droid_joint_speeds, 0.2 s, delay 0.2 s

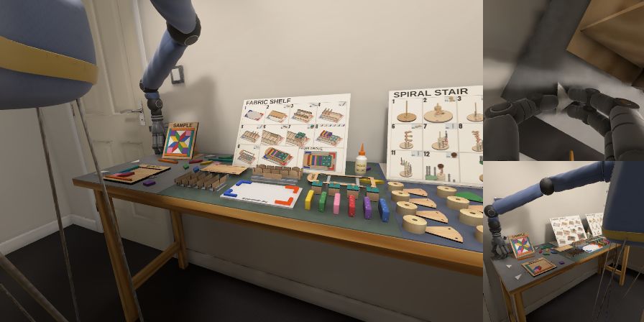R joints 84 1 -115 52 -66 9 -42, 926 52 8, 0 0 -100, -99 -11 0, 13, tips 0 -20 159, 15 16 160, -15 16 160. Torso joints 785. Camera -227 -426 254, 96 4 -26, 2 -100 -5

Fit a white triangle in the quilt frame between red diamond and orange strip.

[0.04, 0.01, 0.01, 0.04, -0.03, 0.02, -0.02, 1.00, 0.000, 0.000, 0.000, 0.000, 0.000, 0.000, 0.000, 0.000, 0.000, 0.000]
